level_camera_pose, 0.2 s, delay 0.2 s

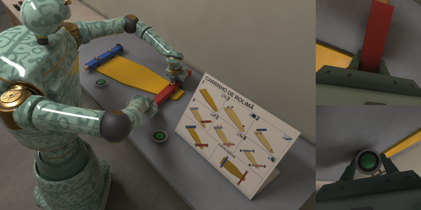R -30 807 882, 23 67 71, -77 -32 56, 67. L 120 831 1089, 18 95 25, 81 0 -59, 38. Base. Camera 1648, 0 67 74, 100 -1 0
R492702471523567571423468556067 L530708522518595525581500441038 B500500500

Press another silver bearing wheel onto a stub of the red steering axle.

R493701471524567570424468556057 L530707521518595524581500441000
